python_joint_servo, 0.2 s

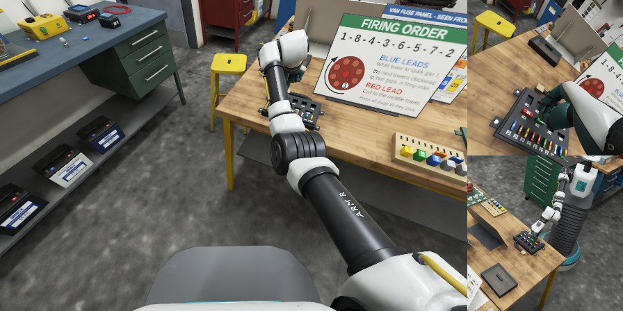R joints 68 -7 45 -23 -77 31, 735 -209 107, 1 -1 -100, 89 -45 1, 0, tips 15 41 123, 24 54 125, 6 54 124, -10 42 59, -21 40 53. Torso joints 301. Base. Camera 104 -3 530, 59 -1 -81, -1 -100 0
arm.servo_j([1.186, -0.120, 0.790, -0.395, -1.343, 0.533])
arm.gripper.move(0.000)
arm.move_thumb(0.015, 0.041, 0.123)
arm.move_index(0.024, 0.054, 0.125)
arm.move_middle(0.006, 0.054, 0.124)
arm.move_ring(-0.010, 0.042, 0.059)
arm.move_little(-0.021, 0.040, 0.053)
torso.move(0.301)
base.move(0.000, 0.000, 0.000)

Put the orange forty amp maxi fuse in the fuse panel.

arm.servo_j([1.112, -0.038, 0.996, -0.317, -1.451, 0.432])
arm.gripper.move(0.018)
arm.move_thumb(0.015, 0.030, 0.125)
arm.move_index(0.024, 0.063, 0.126)
arm.move_middle(0.006, 0.063, 0.126)
arm.move_ring(-0.010, 0.040, 0.064)
arm.move_little(-0.021, 0.040, 0.058)
